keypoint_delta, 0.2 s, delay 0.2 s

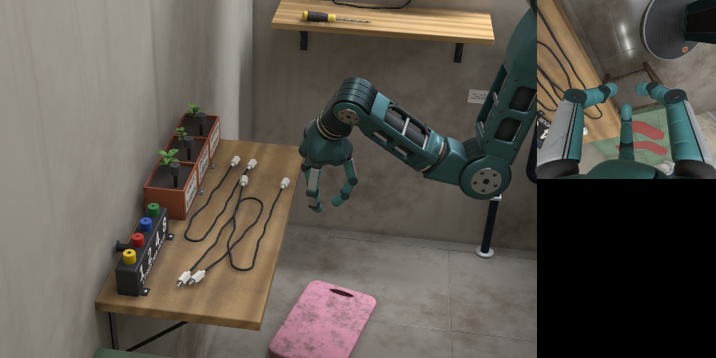R 118 856 1299, 0 100 -4, 54 -3 -84, 32, tips 0 -24 153, 21 12 153, -21 12 153. Base. Camera 955, 1 53 85, 100 -2 0

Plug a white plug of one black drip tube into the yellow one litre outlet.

R501500502498500504502500496t500500500i500500500m499500500 B608490389
